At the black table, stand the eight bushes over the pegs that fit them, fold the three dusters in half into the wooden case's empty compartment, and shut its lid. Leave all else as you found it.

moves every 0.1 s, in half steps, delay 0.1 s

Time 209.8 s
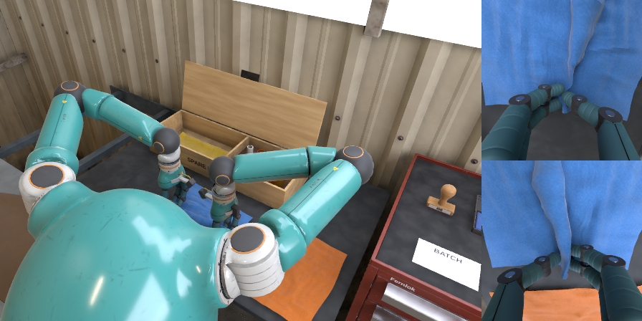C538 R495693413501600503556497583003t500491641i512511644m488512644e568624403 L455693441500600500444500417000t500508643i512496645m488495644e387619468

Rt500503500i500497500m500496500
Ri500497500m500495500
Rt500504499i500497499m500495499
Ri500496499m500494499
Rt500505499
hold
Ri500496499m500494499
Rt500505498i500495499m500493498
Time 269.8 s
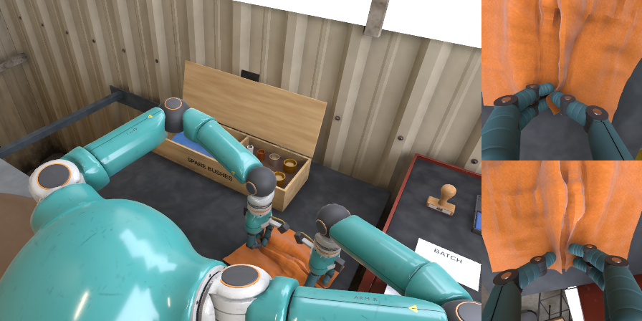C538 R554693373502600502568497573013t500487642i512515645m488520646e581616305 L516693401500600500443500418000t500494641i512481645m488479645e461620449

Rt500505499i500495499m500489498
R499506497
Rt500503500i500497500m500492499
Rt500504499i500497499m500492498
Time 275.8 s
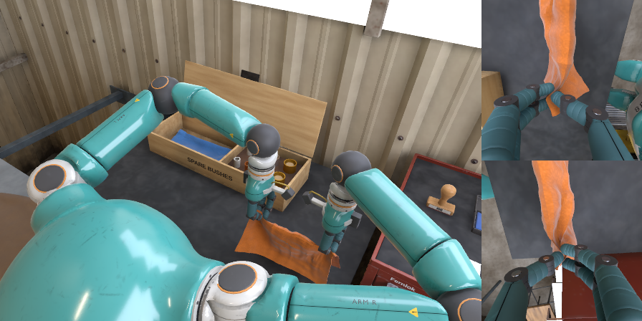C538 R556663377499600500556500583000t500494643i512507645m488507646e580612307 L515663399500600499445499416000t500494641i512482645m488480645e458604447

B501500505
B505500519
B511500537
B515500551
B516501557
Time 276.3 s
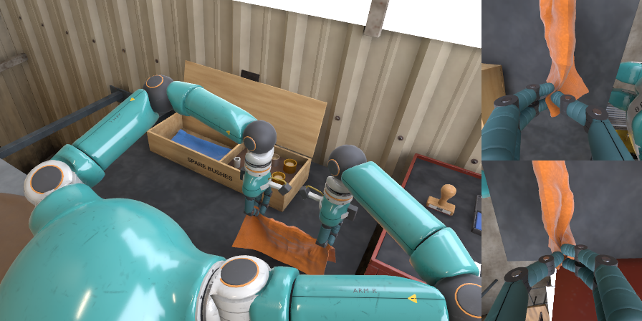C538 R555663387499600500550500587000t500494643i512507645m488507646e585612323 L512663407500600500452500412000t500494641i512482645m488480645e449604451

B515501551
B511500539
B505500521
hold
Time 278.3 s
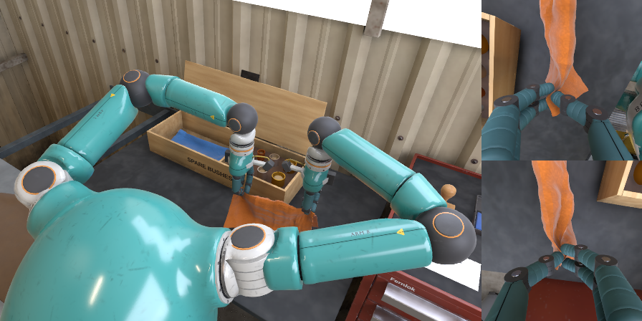C538 R548663408499600500538500593000t500494643i512507645m488507646e588612346 L503663422500600499464499407000t500494641i512482645m488480645e436604456

R449498527500506500500 L451498535500508500500
R434498531500508500500 L438498543500508500500
R425498535500510500500 L431498551500508500500
R421498537500510500500 L426498555500510500500
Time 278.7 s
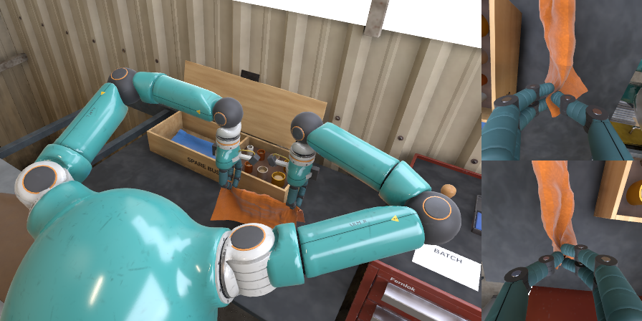C538 R537662414500600500542500591000t500494643i512507645m488507646e587614363 L492662429500600499459500409000t500494641i512482645m488480645e422605462

R423498538500510500500e473498597 L426498555502510501500e414502518
R423498538500510500500e465494594 L427498553502510501500e413500513
R423498538500508500500 L428498551500510500500
R423498538500508500500 L427498553499510502500
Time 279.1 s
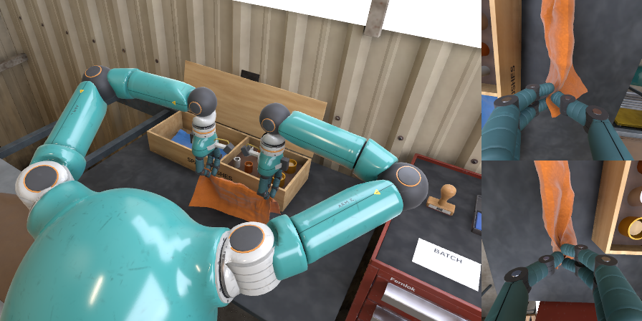C538 R520662422500600500549500587000t500494643i512507645m488507646e580614383 L477662441500600500452500412000t500494641i512482645m488480645e404606466

R422498540502508501500 L427498553501510503500
R423498541502508501500 L428498551502508501500
R428498541500506500500 L430498550500506500500
R431498543 L431498548500504500500e422502485
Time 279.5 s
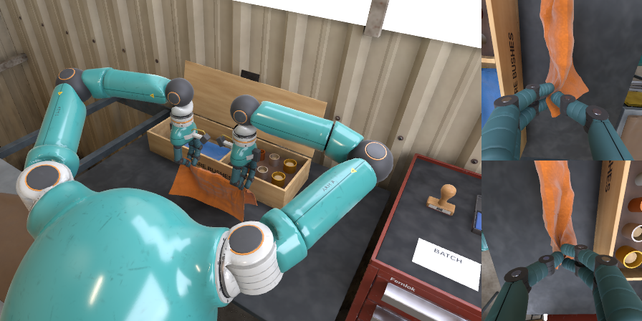C538 R503662431500600500554500584000t500494643i512507645m488507646e568613400 L461662452500600500447500415000t500494641i512482645m488480645e386609465

R433500545 L432500549
R434500543e440492549 L433500547
R435500546 L435500546
R436500547 L436500547
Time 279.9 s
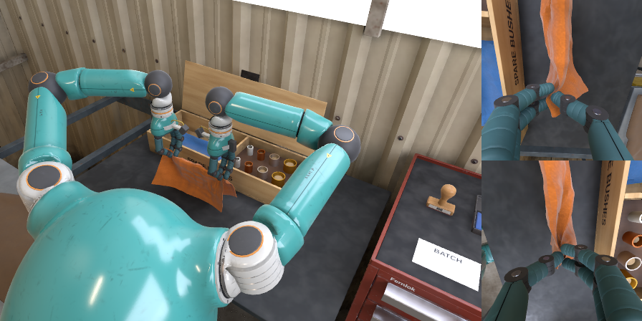C538 R489661441500600500554500584000t500494643i512507645m488507646e554612412 L447662462500600500446500416000t500494641i512482645m488480645e371611461

R439500546 L438500548502500501500
R444500549 L443500551
R453500553 L452500555e470498483
R465500558 L464500560
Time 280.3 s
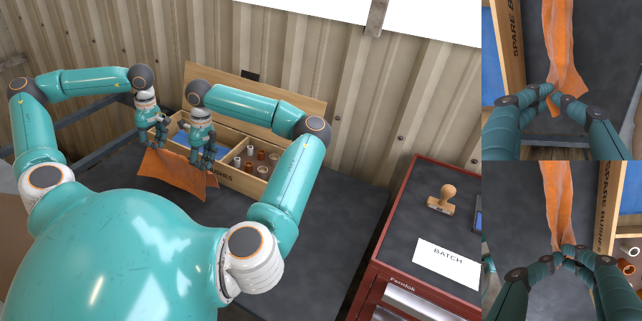C538 R476661452500600500554500584000t500494643i512507645m488507646e540612420 L434661473500600500445500416000t500494641i512482645m488480645e361612457

R473500559 L473500559
R478500555 L480502553
R484500547 L484500547
R490500534 L487500535
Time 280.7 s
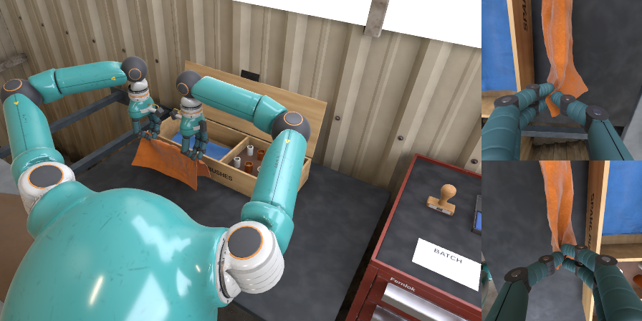C538 R470661464500600499554500584000t500494643i512507645m488507646e531613423 L429661485501600500445500416000t500494641i512482645m488480645e360613457

R495500523 L493500522
R498500511 L498500511
hold
L500500500
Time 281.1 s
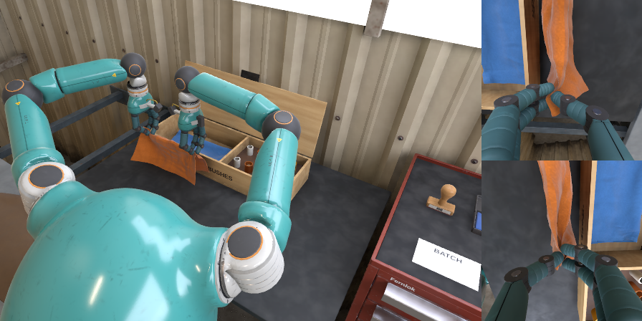C538 R469661468500600500554500584000t500494643i512507645m488507646e528614424 L427661489500600500445500416000t500494641i512482645m488480645e361613457

hold
hold
hold
hold
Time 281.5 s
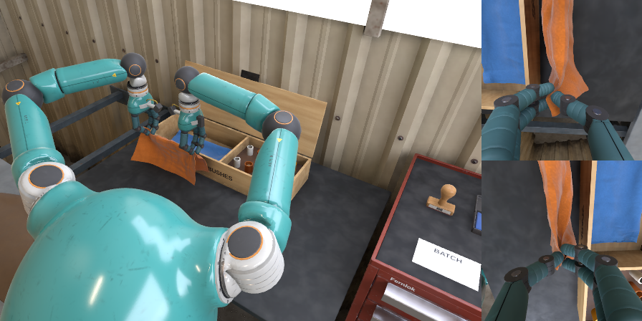C538 R469661468500600500554500584000t500494643i512507645m488507646e528614424 L427661489500600500445500416000t500494641i512482645m488480645e361613457

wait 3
R503500507 L504502505
R507502512 L507502512
R513506520 L513506520
R519508529 L518508528
R524508537 L524510537
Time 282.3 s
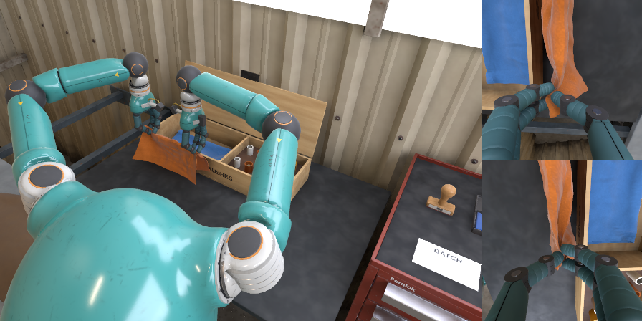C538 R471662471500600500554500584000t500494643i512507645m488507646e528615424 L429662493500600500445500416000t500494641i512482645m488480645e364614459

R526510541 L526510541
R527512544 L528512542
R526512541 L526512541
R524514537503502499500e490500505 L525514538
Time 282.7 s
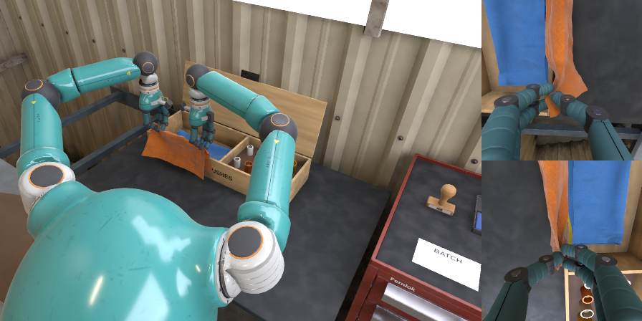C538 R477664480500600500554500584000t500494643i512507645m488507646e526617425 L435665501500600500445500416000t500494641i512482645m488480645e373616463

R521516533 L521516533
R519518529503500499500 L518520528503500499500
R516522527 L517522525
R515522524504500498500 L515522524503500499500e520504506
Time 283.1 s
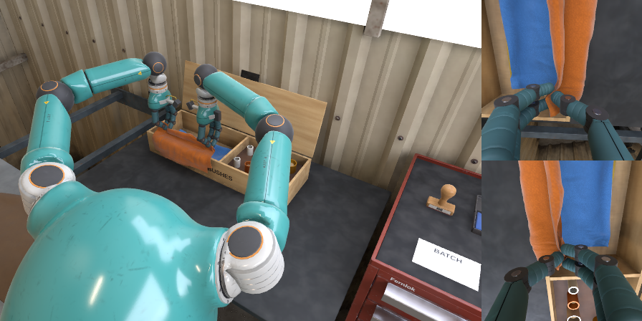C538 R482668487500600501555499584000t500494643i512507645m488507646e524618426 L439668508501600501445501416000t500494641i512482645m488480645e379619466

R515522521 L515522521504500498500
R513522520504500498500 L511522519504500498500
R511522519 L511524519504500498500
R511524517504500498500 L511524517504500498500
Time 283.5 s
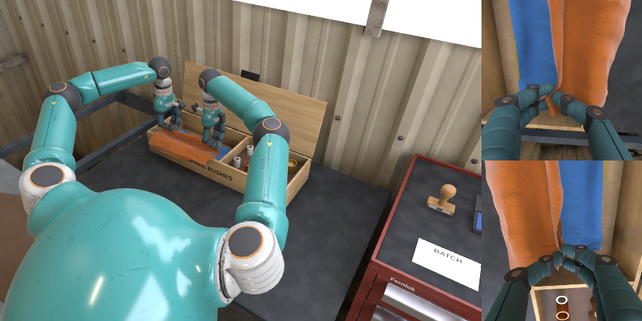C538 R484673491502600503555496584000t500494643i512507645m488507646e523621427 L442673513502600503445503416000t500494641i512482645m488480645e382620467

R510524514504500498500 L510524514504500498500
R507522512504500498500 L507524512504500498500
R507522512504500498500 L507522512504500498500
R505522510504500498500 L506520509504500498500
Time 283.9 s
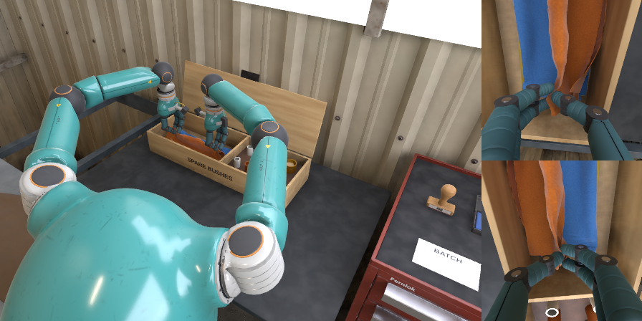C538 R486678494503600506555494584000t500494643i512507645m488507646e522624427 L444678516503600505446506416000t500494641i512482645m488480645e383623468

R505518508 L505516508504500498500
R504512505501500498500 L503512507
R502506504501500498500 L502508504
hold
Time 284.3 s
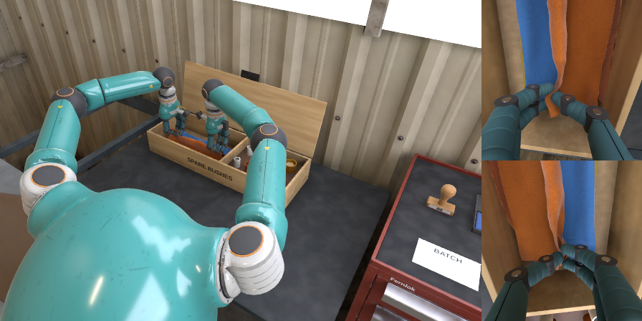C538 R487681496505600507554492583000t500494643i512507645m488507646e522625427 L446682518505600507446508416000t500494641i512482645m488480645e384624468

hold
R500500500
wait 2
R502500501 L502500501
R503500502 L502500504
R504500505 L505500508
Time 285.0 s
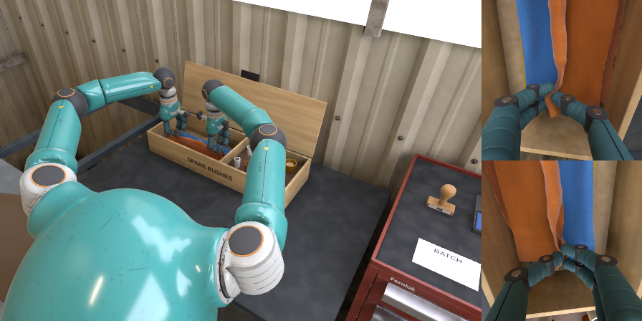C538 R488681496505600507554491583000t500494643i512507645m488507646e522625427 L446682518505600507446509416000t500494641i512482645m488480645e384624468

R505500508 L506500509
R505500510503500499500 L508502510
R507500512 L508502513
R507500512 L509500515
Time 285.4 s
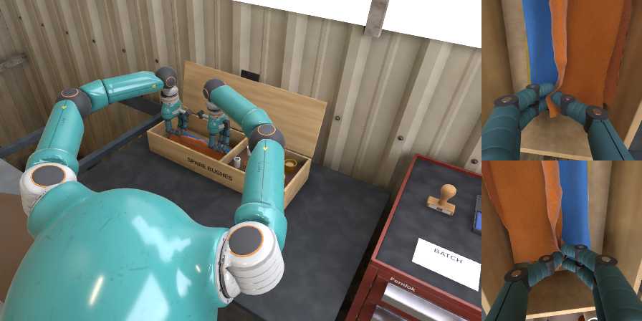C538 R489682498505600508555490583000t500494643i512507645m488507646e521626428 L447682520505600507446508416000t500494641i512482645m488480645e387625469

R507500512 L509500515
R508500513501500498500 L510502514
R507500512 L508502513
R505500510 L508502513
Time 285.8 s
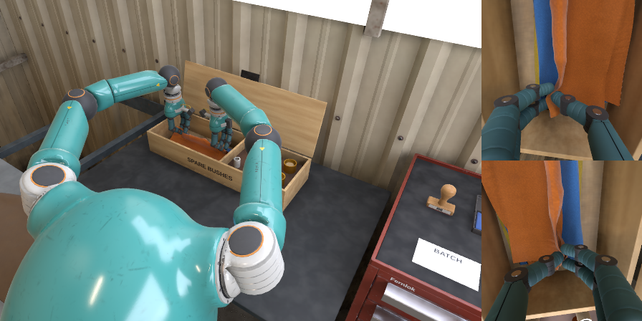C538 R491682501506599508554490583000t500494643i512507645m488507646e518626428 L449682523505600507446508416000t500494641i512482645m488480645e391625469

R506500509 L507500512
R506500506 L505500508
R502500504 L502500504
hold
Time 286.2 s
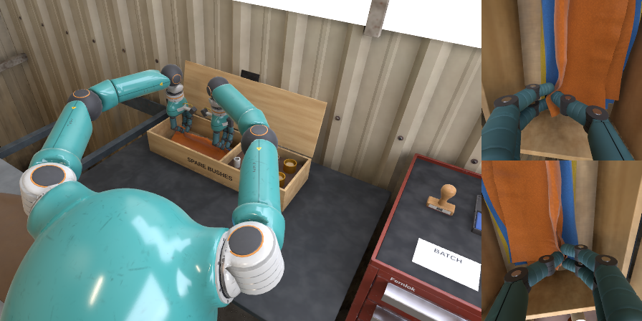C538 R492682502506599509554490583000t500494643i512507645m488507646e516626428 L451682525505600507446509416000t500494641i512482645m488480645e394626470

hold
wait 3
R502500501501500498500t500506497i500495498m500494497 L501500503501500498500t500498499i500506499
R502498501503500499500t500496500i500503500m500502499 Lt500511502i500502499m500500501
R501498503504500498500t500486502i500513501m500512501 L502500504504500498500t500525504i500497501m500498502
